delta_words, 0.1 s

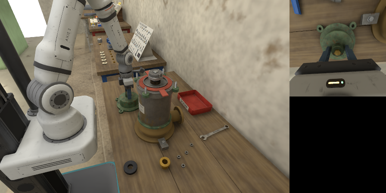R -105 511 746, 0 100 0, 31 0 -95, 49. Base. Camera 582, -1 58 82, 100 2 0

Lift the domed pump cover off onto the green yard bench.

R up 4 tipaway 0 close 1
